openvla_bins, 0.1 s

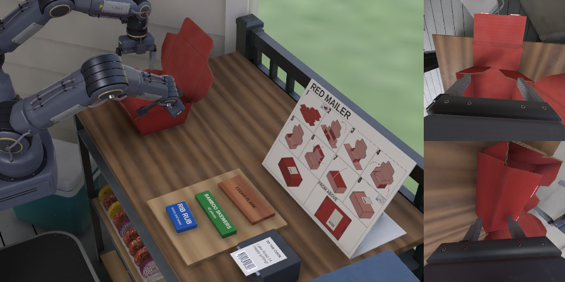R -131 -115 1905, 1 12 99, -61 -78 11, 56. L -262 -250 2053, -10 81 58, 88 -19 43, 106. Base. Camera 2043, 1 -78 -62

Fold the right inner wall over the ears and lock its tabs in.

128 128 128 128 128 128 129 125 131 129 129 129 126 215 128 128 128
